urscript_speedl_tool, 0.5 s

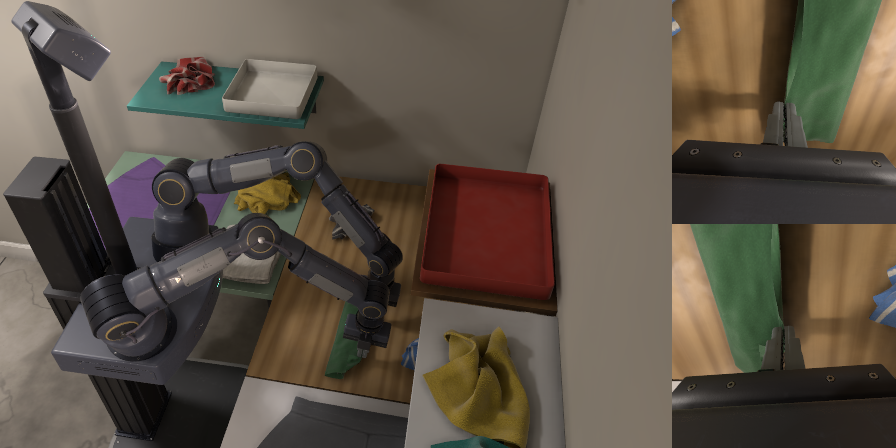R 41 1368 925, -11 99 3, 97 11 -22, 2. L 74 1368 1052, -11 99 3, -97 -11 22, 2. Base. Camera 2154, -1 70 72, 100 2 0

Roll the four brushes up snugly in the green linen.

speedl(in_tool([-0.001, 0.005, 0.027, 0.07, 0.00, 0.00]), a=5) # right
rq_move(246) # right
speedl(in_tool([0.001, -0.006, 0.028, -0.08, 0.01, 0.00]), a=5) # left
rq_move(246) # left
set_base([0.000, 0.000, 0.000])
